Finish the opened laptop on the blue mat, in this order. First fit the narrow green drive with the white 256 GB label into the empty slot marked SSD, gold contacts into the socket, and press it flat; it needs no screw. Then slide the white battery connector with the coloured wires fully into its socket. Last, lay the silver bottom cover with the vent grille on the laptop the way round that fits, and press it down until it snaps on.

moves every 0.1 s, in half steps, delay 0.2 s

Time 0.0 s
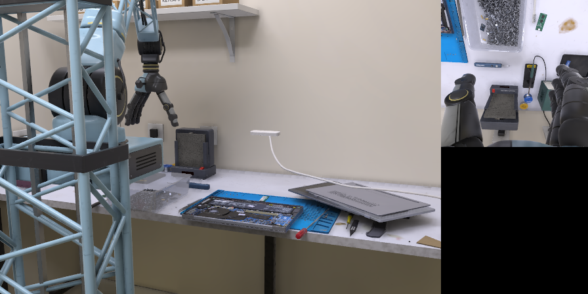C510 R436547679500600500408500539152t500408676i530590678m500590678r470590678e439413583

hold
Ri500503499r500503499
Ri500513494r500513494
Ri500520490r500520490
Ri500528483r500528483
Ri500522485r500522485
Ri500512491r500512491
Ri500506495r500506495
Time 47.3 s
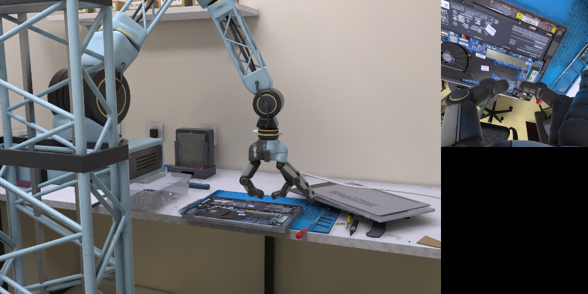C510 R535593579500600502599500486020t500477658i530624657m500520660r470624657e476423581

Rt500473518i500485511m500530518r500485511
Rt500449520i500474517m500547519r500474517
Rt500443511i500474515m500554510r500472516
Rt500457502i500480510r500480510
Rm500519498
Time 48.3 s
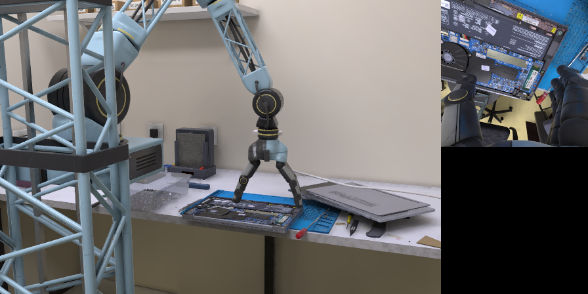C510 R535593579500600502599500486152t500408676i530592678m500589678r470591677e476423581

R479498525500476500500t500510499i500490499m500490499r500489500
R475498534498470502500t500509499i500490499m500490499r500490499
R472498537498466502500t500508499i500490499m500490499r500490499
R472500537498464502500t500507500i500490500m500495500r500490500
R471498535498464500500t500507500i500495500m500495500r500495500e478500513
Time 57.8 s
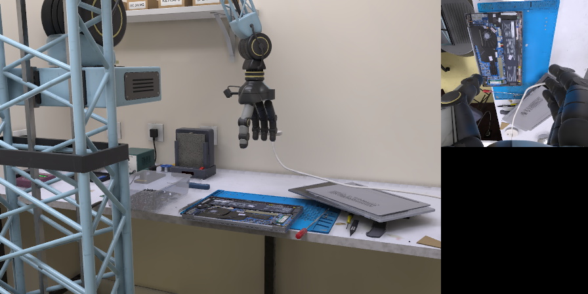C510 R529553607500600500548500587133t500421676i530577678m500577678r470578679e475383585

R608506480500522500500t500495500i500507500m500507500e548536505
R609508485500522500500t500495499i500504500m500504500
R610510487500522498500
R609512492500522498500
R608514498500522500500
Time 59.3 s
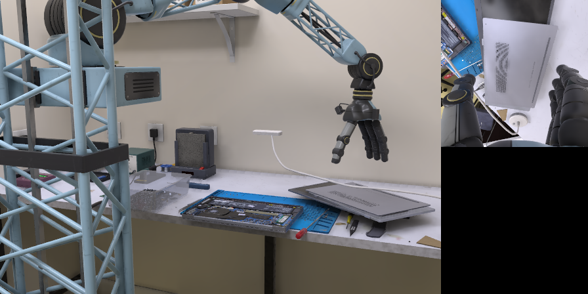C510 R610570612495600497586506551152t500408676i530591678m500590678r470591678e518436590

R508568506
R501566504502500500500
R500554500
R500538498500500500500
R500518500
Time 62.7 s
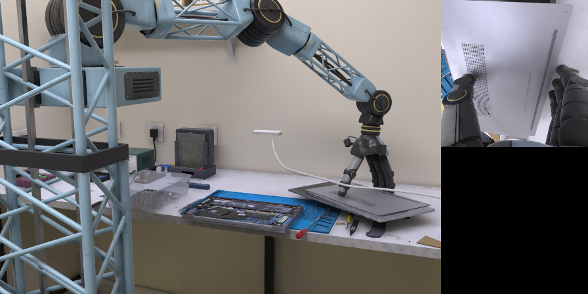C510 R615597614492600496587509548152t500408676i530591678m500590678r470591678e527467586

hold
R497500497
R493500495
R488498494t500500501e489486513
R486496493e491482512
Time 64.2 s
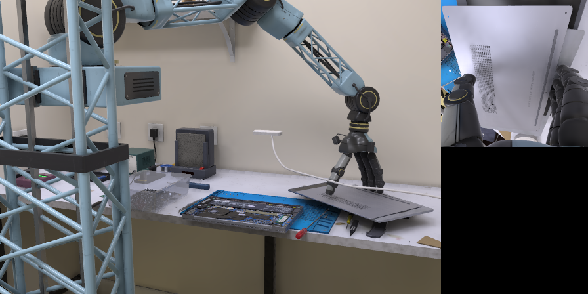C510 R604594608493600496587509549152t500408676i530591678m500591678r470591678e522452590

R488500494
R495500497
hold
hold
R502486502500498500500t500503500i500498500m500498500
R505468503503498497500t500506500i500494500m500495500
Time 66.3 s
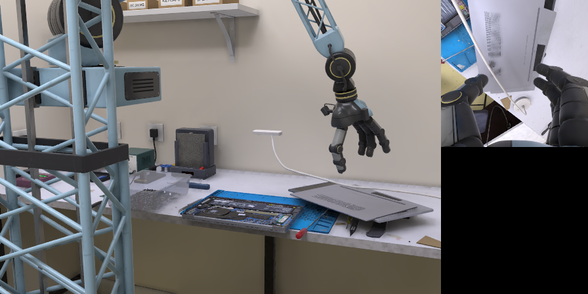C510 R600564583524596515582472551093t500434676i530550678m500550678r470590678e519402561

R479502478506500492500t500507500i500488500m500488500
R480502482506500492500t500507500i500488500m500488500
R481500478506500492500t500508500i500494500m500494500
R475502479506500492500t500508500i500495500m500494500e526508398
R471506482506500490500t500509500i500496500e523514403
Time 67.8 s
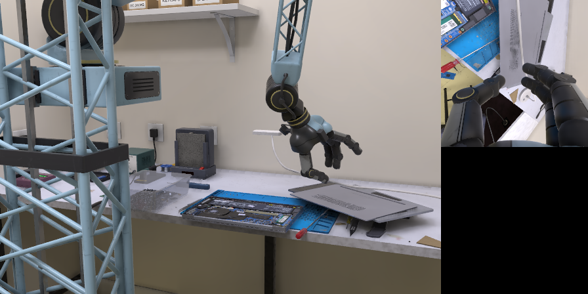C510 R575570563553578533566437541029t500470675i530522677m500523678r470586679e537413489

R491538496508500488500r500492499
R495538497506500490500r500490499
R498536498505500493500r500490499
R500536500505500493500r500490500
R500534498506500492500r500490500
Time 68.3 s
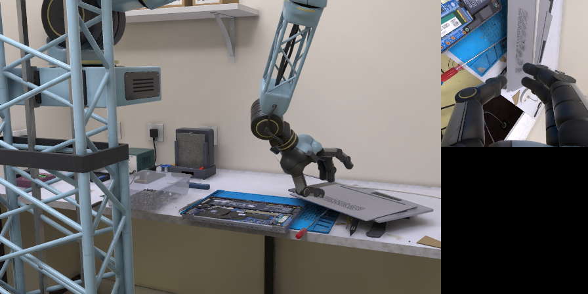C510 R572580561561570538559428537028t500473676i530524678m500524678r470576678e543432478

R500534498506500492500r500489500
R498534498504500491500r500489500e508566482
R498534502505500493500r500489500
R500532502505500493500r500489500
R507526503r500488500
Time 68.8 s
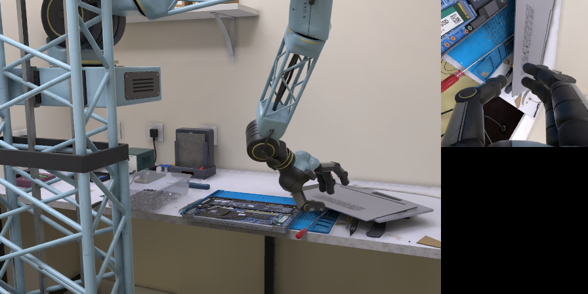C510 R572589561566564540554423533028t500473676i530524678m500524678r470560678e546448474

R509522504501500496500r500488500
R510516506502500498500r500488500
R510514506r500488500
R512512508r500488500
R510512508502500498500r500488500
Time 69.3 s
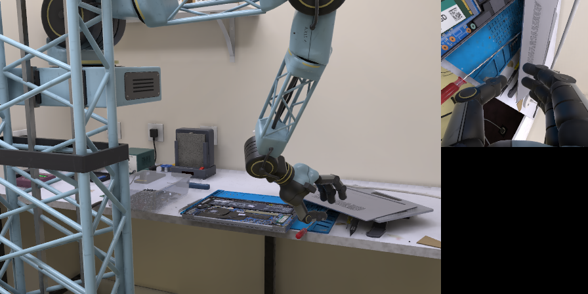C510 R573596562568560542551420532028t500473676i530524678m500524678r470545678e547458473

R508510506r500489500
R507508505t500508497i500496498m500496499r500499499
R505504503t500500499i500501500m500501500r500496500
Rt500499500i500501500m500501500r500497500
hold
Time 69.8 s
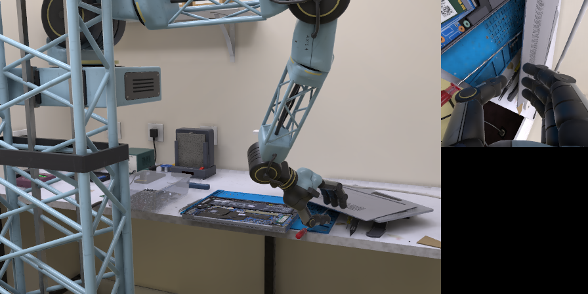C510 R576599564569559543550419531026t500474676i530524678m500524678r470527678e548462474

hold
hold
R505500503
R510502506e500506500
R514504509
R517504511
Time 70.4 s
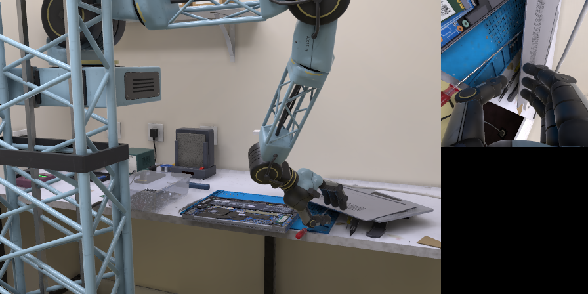C510 R576599564569559543550419531027t500474675i530524678m500524678r470525678e548462475

R517504513
R517502511
R517500511
R517500511
R512500509
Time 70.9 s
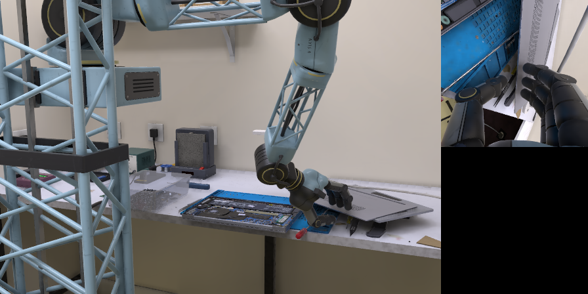C510 R580600567569559543550419531027t500474675i530524678m500524678r470525678e549463477

R508500506
R505498503
hold
hold
hold
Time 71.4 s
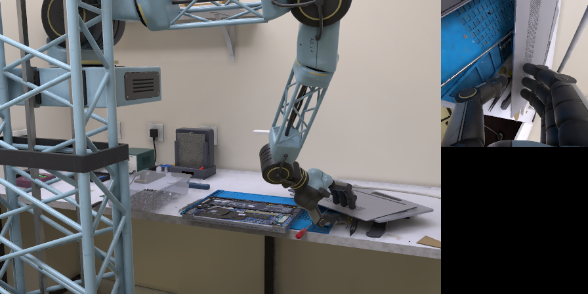C510 R584600569569559543550419531027t500474675i530524678m500524678r470525678e549462479

Rt500503500i500497500m500497500r500497500
Rt500504500i500495500m500496500r500495500
Rm500495500
Rt500504500i500495500m500495500r500495500
Rt500504500i500495500m500495500r500495500
Rt500504500i500495500m500495500r500495500
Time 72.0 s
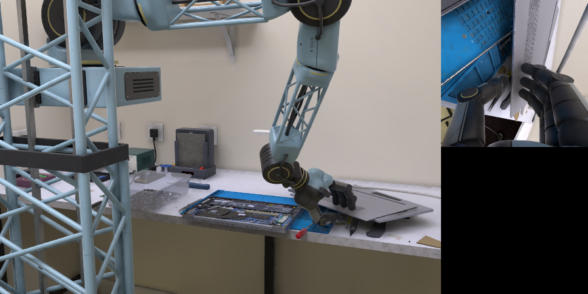C510 R584600569569559543550419531021t500477675i530520678m500521678r470521678e549462479

Rt500504500i500495500m500495500r500495500
Rt500504500i500495500m500495500r500495500
Rt500504500i500499500m500495500r500499500
Rt500501501m500501500r500501500
Rt500508497i500494498m500495498r500494498
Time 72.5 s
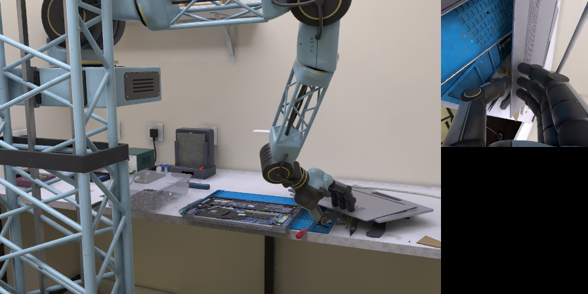C510 R584600569569558543550419531008t500482676i530514679m500514679r470515679e549462479

Rt500517492i500489496m500490496r500488496
Rt500524487i500485494m500485494r500484494
Rr500486494
Rt500524488i500485494m500486494r500485494
Rr500486494
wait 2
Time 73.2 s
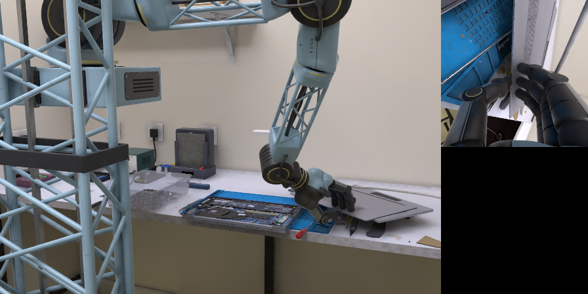C510 R584599569570557543549418530004t500485675i530513678m500513678r470513678e549463478

R496500499500500500500
R493494497505500493500
R490486494509500486500e493532469
R490480492510500481500
R490478492514500478500
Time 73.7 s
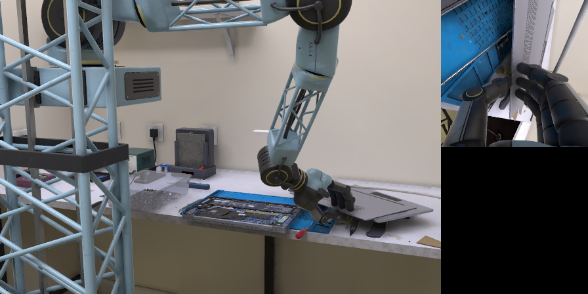C510 R584599569572554544546416528003t500486675i530512678m500512677r470512678e549465476

R488478494514500478500
R486478493516498478500
R486476493515498476500e487548468
R485476489515498476500e485550469
R483474487515496476500e485542471
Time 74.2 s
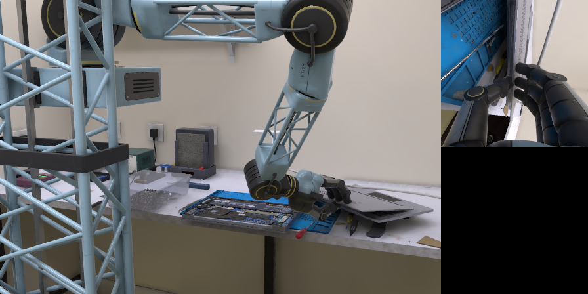C510 R581593567580534550529406518000t500490673i530509677m500509676r470509676e546476468

R478474486517494476500
R476472485517492476500t500517491i500488495m500489496r500489496
R474472483517492476500
R476472485516494478500
R481478488514494480500
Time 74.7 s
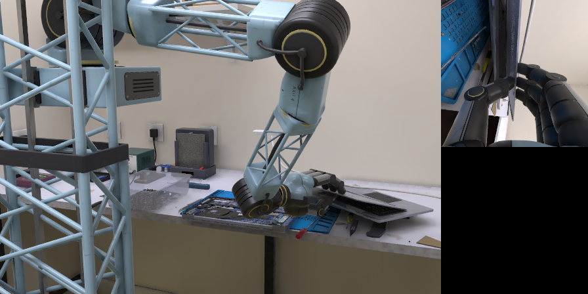C510 R576585564582509556508400505000t500491673i530509677m500509676r470509676e543486461

R488484491511496485500
R493490495
R496496499
R498500500502498498500m500488495r500487494
R500500500
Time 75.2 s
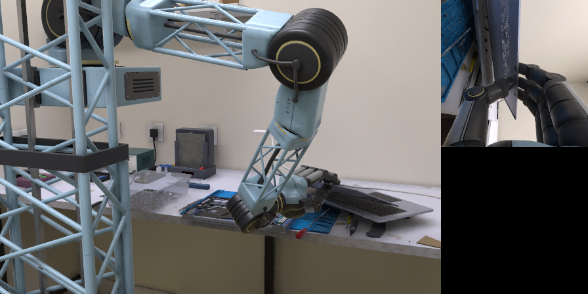C510 R572580561580492559494400495000t500491673i530508677m500509677r470510678e541491458

hold
hold
hold
R487498495502496500500
R469498489503490497500
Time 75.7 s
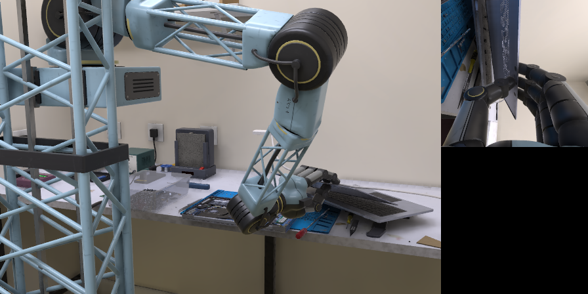C510 R572580561580491560493400495000t500491673i530508677m500509677r470510678e541491458

R450496480503482497500e494488481
R441496476503476497500
R435496476505474497500
R432496481505472495500
R431498487503474495500t500516492m500488494r500486493
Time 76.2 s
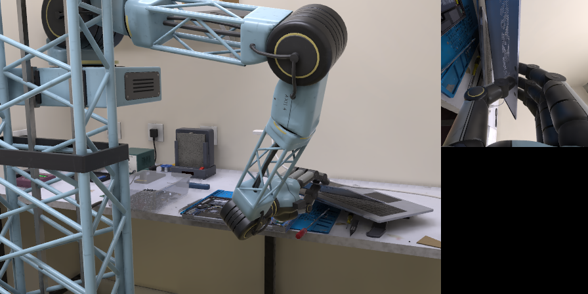C510 R564579559574490567493401493000t500491673i530508677m500509677r470510678e540489455

R431502495503474497500
R432504507504476499500e504504507
R432506517502476498500
R433506523502478498500
R434508525502480500500
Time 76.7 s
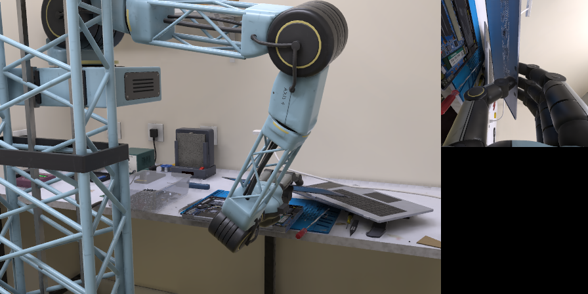C510 R544579556554486583493401488000t500491673i530508677m500509677r470510677e540487455

R438510526500482500500
R446514525500486500500
R460516521502490500500
R471518517e498532509
R480516513e497526503
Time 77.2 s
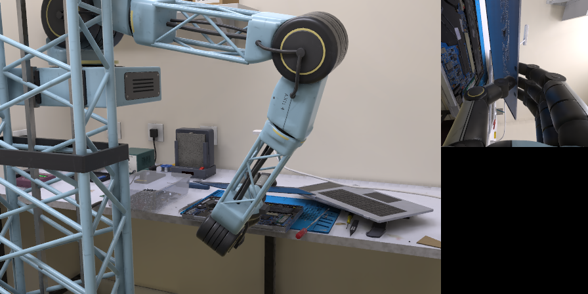C510 R527582563540486591494401488000t500491673i530508677m500509677r470510677e542491462

R486510509e498516502
R493504506e500506502
hold
R500500500
Rt500515493m500487494r500486493
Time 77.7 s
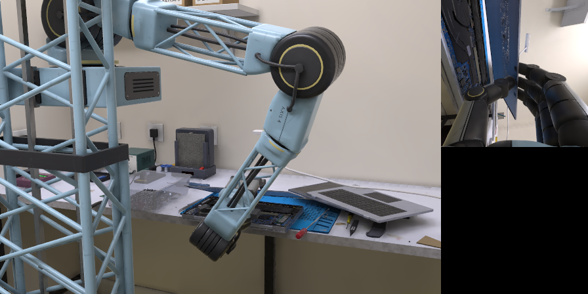C510 R522585566538486591494401487000t500491673i530508677m500509677r470510677e542497463

hold
R498504500500500502500
R498510502501500504500
R497516503503500505500
R497518503503500505500
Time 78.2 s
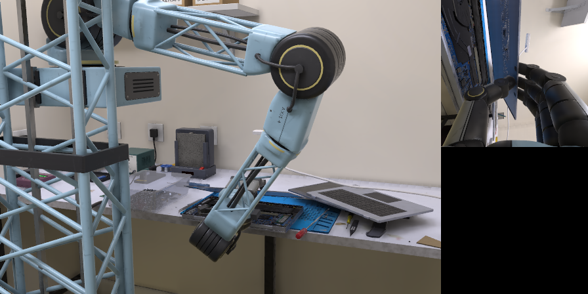C510 R522586566538486591495401487000t500491673i530508677m500509677r470510677e542497463

R497518503
R498514502
R500510500
hold
R500502500
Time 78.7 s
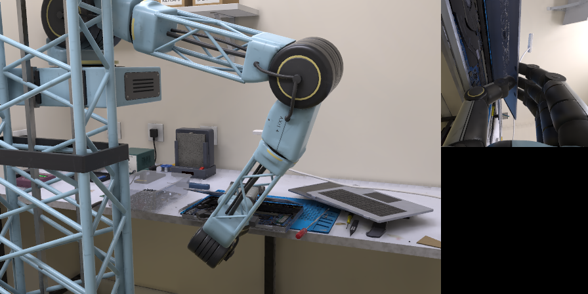C510 R521590566539486591498401486000t500491673i530508677m500509677r470510677e541501464

hold
hold
hold
R500500500497500503500
R498500498491498504500
R498502498483498506500
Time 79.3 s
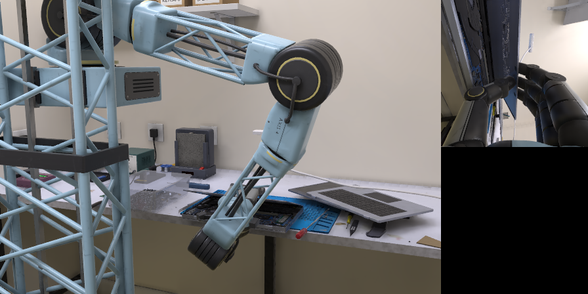C510 R521591566539486591498401486000t500491673i530508677m500509677r470510677e541502465

R498504498477498509500
R499504496476500510500
R499504496476500510500
R498504498476498510500e513442513
R498504498476498510500
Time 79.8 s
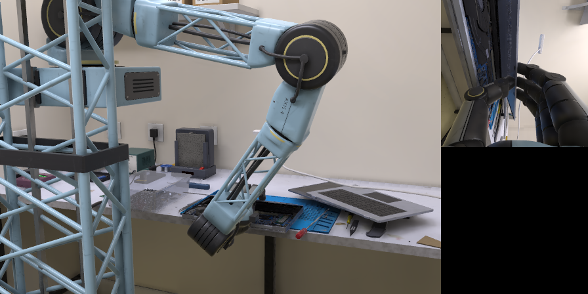C510 R521592566538503592504400502000t500490673i530508677m500508677r470509677e544492467

R500504498476500510500
R500504498476500510500
R500504500473498508500
R498504500473498508500
R498506500474500510500
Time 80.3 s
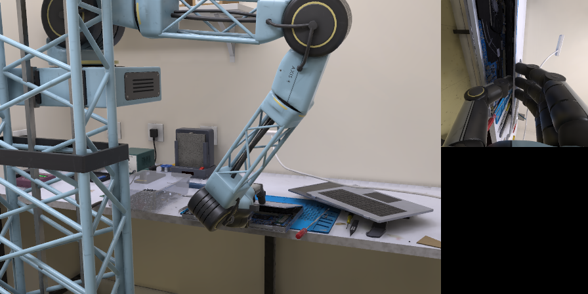C510 R521594565537524590512403521000t500490673i530508677m500508677r470509677e547477472

R498506500474500510500
R500506500474500510500
R502506500474500510500
R500506500474500510500e504440554
R500504502473500508500t500520490i500491496m500489495r500489495
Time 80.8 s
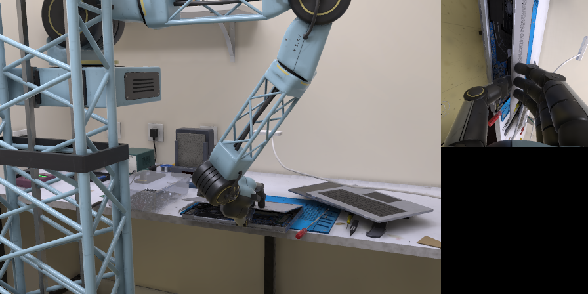C510 R521596565533549581520413544000t500488675i530508677m500508676r470508676e550463483

R500504502477500507500
R500504502483500506500
R500504502489500505500
R500502502
Rt500525488m500490496r500490496
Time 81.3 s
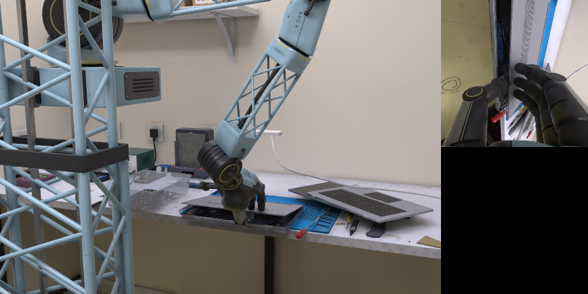C510 R521598565529564571525423559001t500484676i530508677m500508676r470508676e551451495

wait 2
R501502504
R503502505t500526487i500491497
R504502507
hold
R501502504
